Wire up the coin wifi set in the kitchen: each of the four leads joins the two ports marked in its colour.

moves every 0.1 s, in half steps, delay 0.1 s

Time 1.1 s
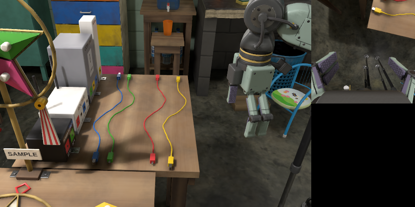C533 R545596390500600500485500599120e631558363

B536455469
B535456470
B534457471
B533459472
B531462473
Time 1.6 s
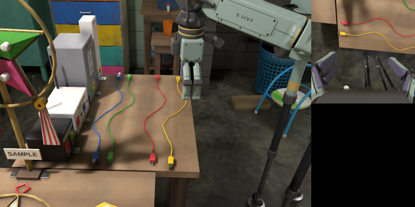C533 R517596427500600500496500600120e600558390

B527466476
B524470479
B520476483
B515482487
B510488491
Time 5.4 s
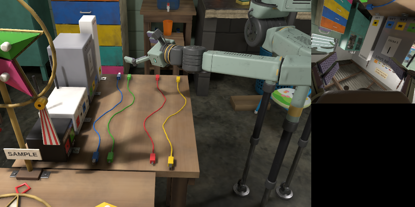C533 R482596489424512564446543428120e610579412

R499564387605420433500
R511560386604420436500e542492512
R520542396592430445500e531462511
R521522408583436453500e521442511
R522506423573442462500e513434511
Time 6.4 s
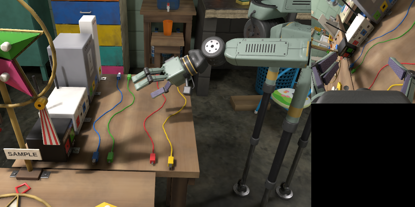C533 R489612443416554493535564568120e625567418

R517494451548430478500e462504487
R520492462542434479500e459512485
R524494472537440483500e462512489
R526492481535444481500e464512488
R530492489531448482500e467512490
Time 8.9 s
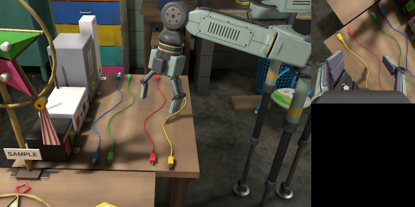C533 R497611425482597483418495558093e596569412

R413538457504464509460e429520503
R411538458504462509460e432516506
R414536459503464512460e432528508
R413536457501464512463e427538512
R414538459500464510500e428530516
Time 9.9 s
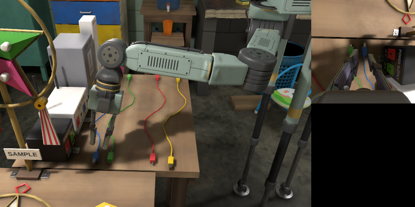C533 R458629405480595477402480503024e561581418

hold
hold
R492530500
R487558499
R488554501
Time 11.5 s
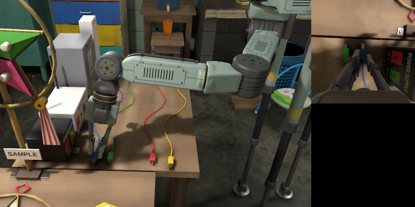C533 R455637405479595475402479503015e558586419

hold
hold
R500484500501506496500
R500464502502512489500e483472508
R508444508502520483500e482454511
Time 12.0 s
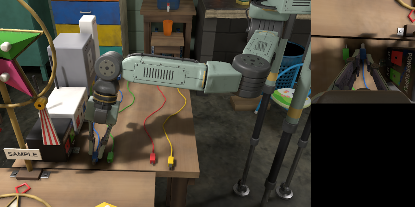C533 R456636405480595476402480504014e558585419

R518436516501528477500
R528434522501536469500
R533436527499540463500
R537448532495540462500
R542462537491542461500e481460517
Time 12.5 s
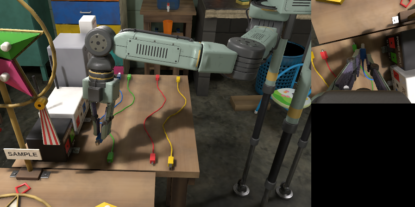C533 R461621409496598480405502530014e553574423

R541476541489542462500e486446520
R541482541487540462500e489444521
R537488542483540463500
R531494544481540465500
R523500546478540468500e480472521
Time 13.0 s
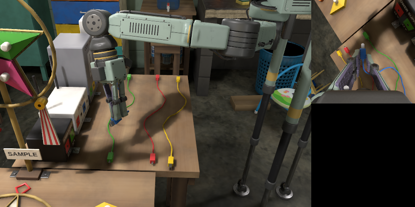C533 R471614420518592466428536559014e550562428

R513502546476538471500e475458533
R501502545473538474500e466462539
R489506548471538474500e459480541
R479508548470536478500e453492542
R473510548469536481500e451496545
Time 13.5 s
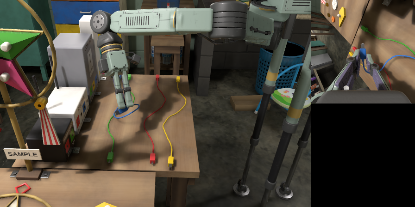C533 R474614432523575438464565567014e542554436

R468512547467538483500e454498546
R464514548466538486500
R462518546465536492500
R462520546464536494500
R463526544462538497500
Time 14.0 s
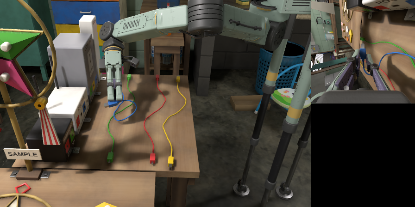C533 R465618444507550414495587550014e530555448

R464532540463536501500
R466542537466534502500e461528544
R467548533470528505500e461536544
R472546527481522505500e469536534
R477542522486516503500e476536527
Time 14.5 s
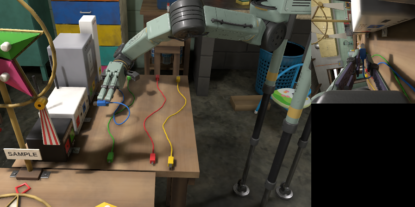C533 R456627454479520404505598519014e520561460

R486526512e487520515
R497510503498502500500e495510505
Re501500498
hold
hold
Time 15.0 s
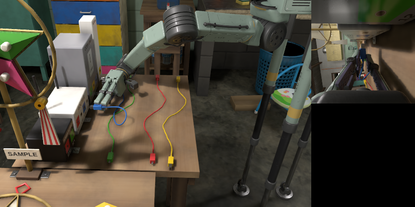C533 R453633457472514405505599513014e516566463

hold
R488502501502500501500
R477502499504502501500
R475502500
R480500501
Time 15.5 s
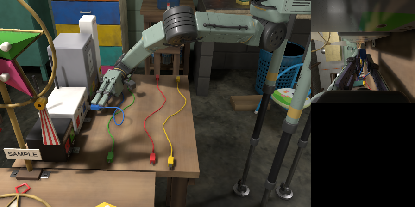C533 R450633457471515405504599515014e516567464

R482500500502500500500
R482500500
hold
R494500501
hold
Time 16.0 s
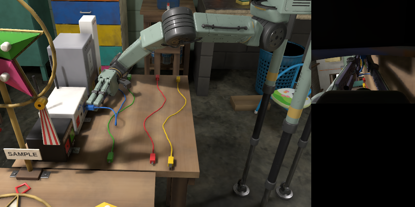C533 R446633457472516405505599516014e515568465

hold
R488500501498502500500
R477500499496504501500
R475500500496506501500
R477500499499508502500
R477500497
R477500497
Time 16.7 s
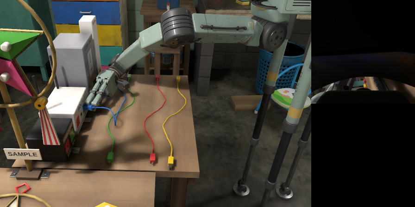C533 R445633457471514405505599513014e514570466

hold
R481500498
R487500499500504500500e501488504
R496500501500502500500e501488504
R498500500e502492500
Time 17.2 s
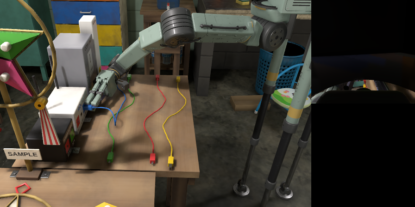C533 R444633457471514405504599513014e514569467

Re501500498
hold
hold
R498500500500500498500
R500500502500500498510
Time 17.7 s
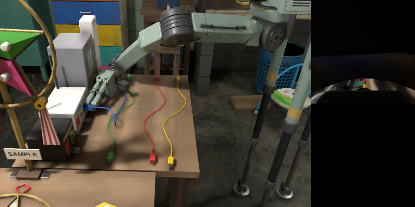C533 R444633457471514405504599513014e514569467

R502500501
hold
hold
R500500498
hold
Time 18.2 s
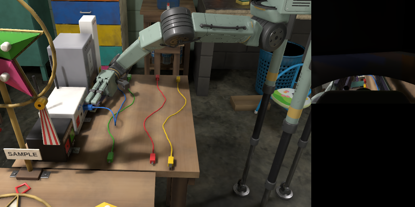C533 R445633457471514405505599513024e514569467

hold
hold
R507496521
R514486540
R522464540504506499500
R527444528510512498505e526436479
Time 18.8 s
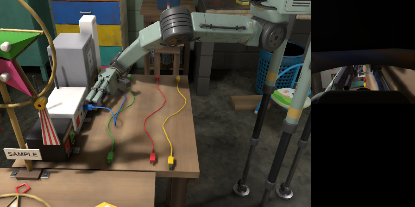C533 R446632461471514405505599513024e514568468

R530440523517520494500e541418465
R530454530522526490500
R530468538530534487500e559442438
R529476542533538484500e567476414
R525480545535542481500e570508401
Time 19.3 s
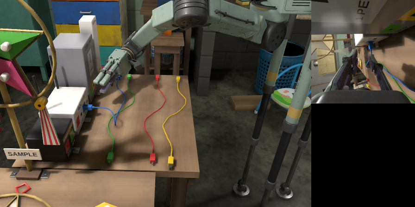C533 R454620470455531417515595527029e524551458

R524486548534542479500e569530403
R522490550534542477500e565546410
R521492551533542475500e558546426
R519494553531542474500
R519496553531542474500
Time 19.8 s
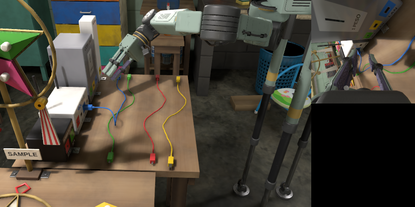C533 R460616482439562451545578543029e541558435

R517500553528542473500
R517502552528540471500
R515504554527540469500
R513506554525540467500
R513508554523538466500e486528501
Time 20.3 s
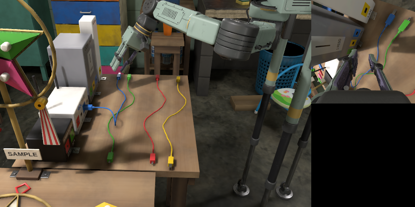C533 R465616496447585491577552536029e549564427

R513512552520538464500e474528511
R511518553518538465500e462534520
R510524551516536463500e451538528
R511534547512532466500e450536533
R508542543509528471500e453536534
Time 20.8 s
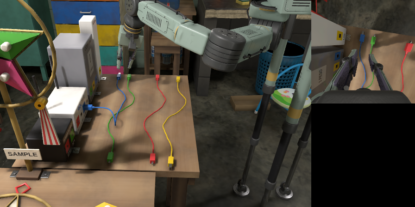C533 R468619510479596520597519512029e541573431

R507544537507522478500e462530530
R507538529504514485500
R506522517502508491500
R501508506
hold
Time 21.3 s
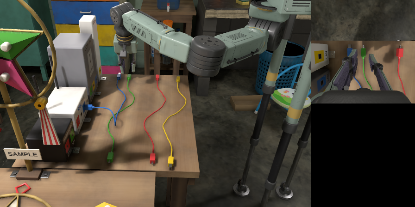C533 R470629519501596527600500495029e532580438

hold
R500530498498498500500
R501556498
R502552500
R500522500
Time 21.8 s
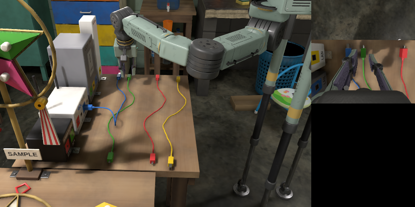C533 R470635518501596526600500496029e532583437

R500506500
hold
hold
R500500500500500500471
hold
hold
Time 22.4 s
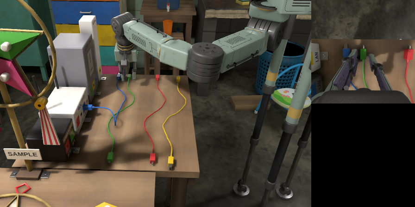C533 R470638519501596526600500496029e532585437

hold
hold
hold
hold
hold
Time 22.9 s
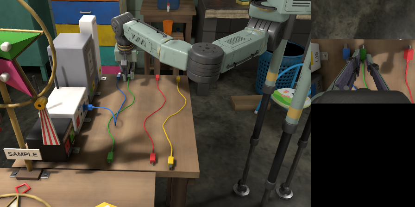C533 R470638518501596526600500496014e532585437

hold
hold
R500484500500492500500
R500464498500484500500e507474494
R497444486500472500500e512458491
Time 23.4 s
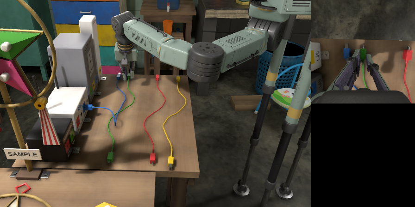C533 R470636519500596526600500500014e532584437

R492436475500462500500
R485432463500450500500
R483436455500442500500
R481450449500440502500e529460483
R479464446500438502500e533458482
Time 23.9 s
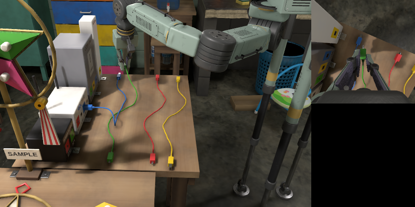C533 R467619510489596524592501540014e537574434

R476480444500438500500
R476490442500438500500
R475500440498438500500
R475508440498440500500e517480494
R476516444498440500500e515482494
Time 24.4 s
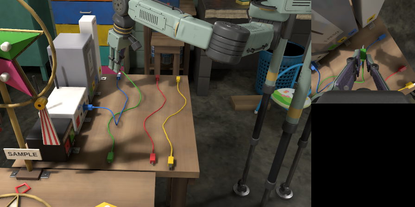C533 R461616495478596514557501582014e544567430

R476524444499438502500e508488498
R478538450499446502500e502498500
R478548452498452500500
R480548460500464500500
R484542469500474500500
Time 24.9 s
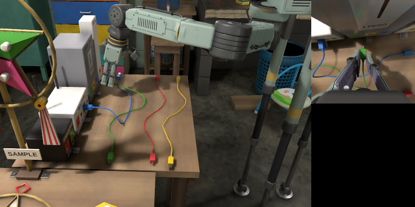C533 R455625482474596501512502599014e546565429

R492526483500486500500
R497510495
hold
hold
R487500499502502501500
R475500500504502501500
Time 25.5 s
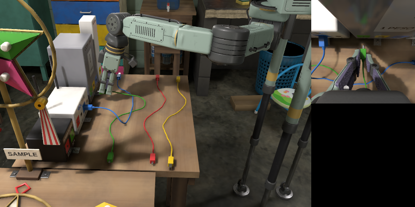C533 R453630479474596499503502600014e545568429

R473500500
R480500501e488498509
R484498502
R486498501
hold
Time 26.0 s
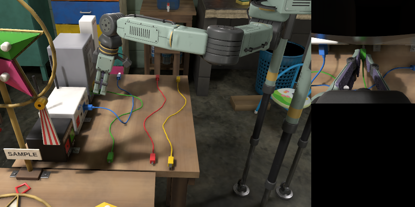C533 R448630479474596501504500600014e542569431

hold
hold
R488500501501500504500
R480500501501500506500
R475502500502500508500
R471502501500500508500
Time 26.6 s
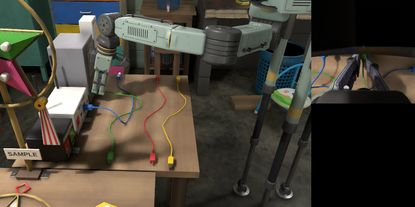C533 R447630479474596501504500600014e540569432

hold
R477502499500500508500
hold
R479502499
R487500499501500506500
R496500499500500502500
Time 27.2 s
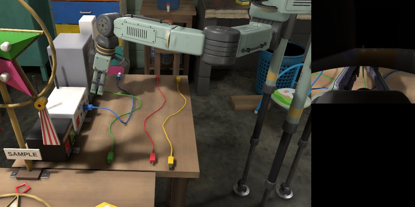C533 R446630479473596501504500600014e540570432

R498500499
hold
hold
R500500500
R502500500500500500515
hold
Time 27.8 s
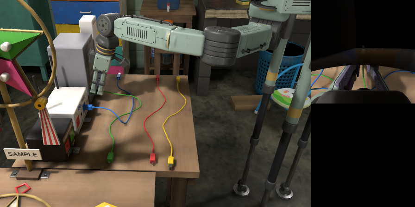C533 R446630479473596501504500600014e540570432

hold
hold
hold
hold
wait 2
R506476501500506500500e508482498
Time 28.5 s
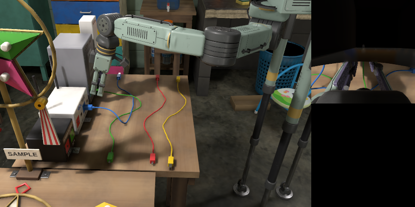C533 R446630479473596502504499600029e540570432

R515454503500514500500
R527446510500524500500
R538456520500534500500
R548468527500544498500
R554478534500550498500e525498484
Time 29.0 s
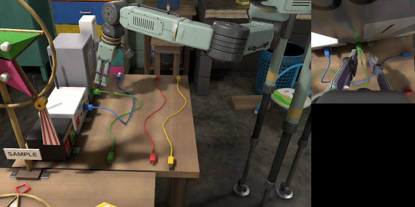C533 R452619481474596507524500597029e544566430

R557488542500554500500e523502484
R560492545500554500500e521508485
R565498548500554498500e517516486
R567502547500554498500e514518488
R566506550500554498500e510520489
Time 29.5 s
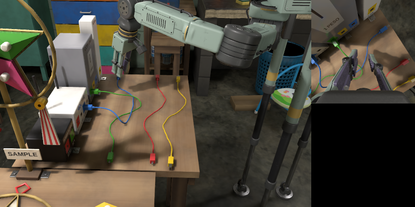C533 R468617493480596517566501575029e550567426

R566508550501554498500e506518492
R566510552501556498500e499522496
R566514552502556500500e499524496
R562516551500554500500e490522502
R558518545500552498500e488522503
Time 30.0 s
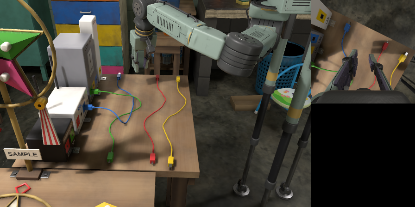C533 R485619506490596525594501534029e552572424

R556524544500548498500e485522506
R551528539500540500500e485522508
R544538537500532500500e487526505
R533540527502522500500e493520504
R520528516501512498500e496514501
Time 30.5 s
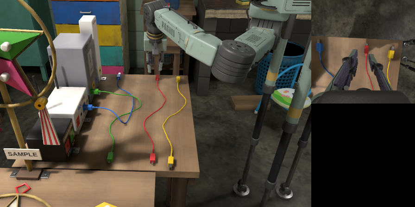C533 R499627516500596526600501498029e548578425

hold
R500500500500500500500
hold
R500504500
R500530500
R500554500500498500500
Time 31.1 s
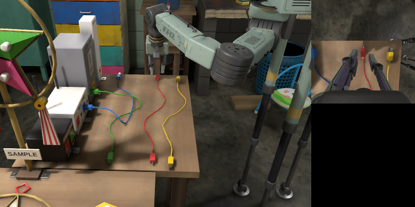C533 R500630517501596527600500495029e548580425

R500546500
R500522500
R500506500
hold
hold
R500502500500500500471
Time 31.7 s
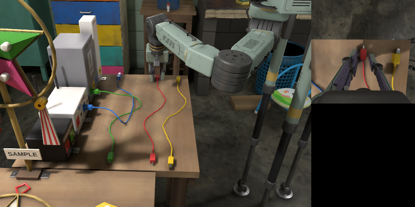C533 R500637517501596527600500496029e548585425

hold
hold
hold
hold
hold
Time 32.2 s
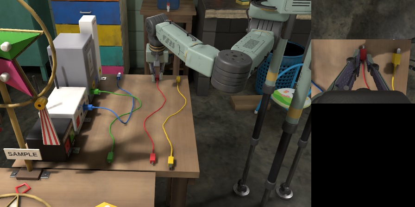C533 R500638517501596527600500496015e548585425

hold
hold
hold
hold
R500482500500494500500
R499462496500486500500e507472496
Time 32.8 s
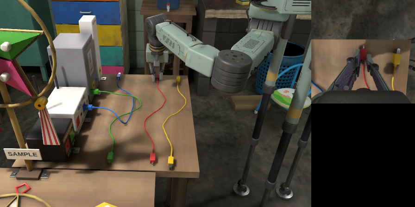C533 R500638517501596527600500496014e548585425

R489436480500478500500e517456492
R478422460500470500500
R467426440500460500500
R460444429500454500500
R453460419500452500500e541474484
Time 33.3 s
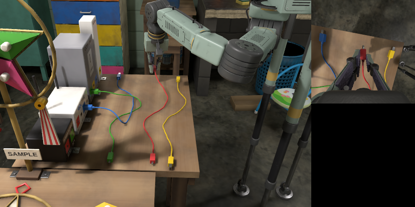C533 R496622510495596526598501518014e553576422

R450470411500452500500e538476487
R449480408500452500500e536482487
R446488406498452500500e527486491
R446494404498452500500e525488492
R443496403498452500500e516488496
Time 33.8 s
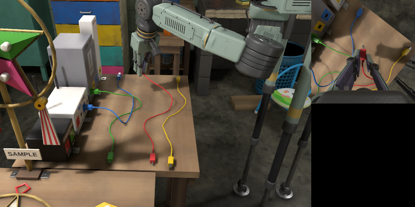C533 R483615487485596522582500558014e563571419

R443500401499452502500e512492497
R443504401499452502500e506496499
R443508401499452502500e500498500
R444512405498452500500e491496504
R445518408498452500500e487500505
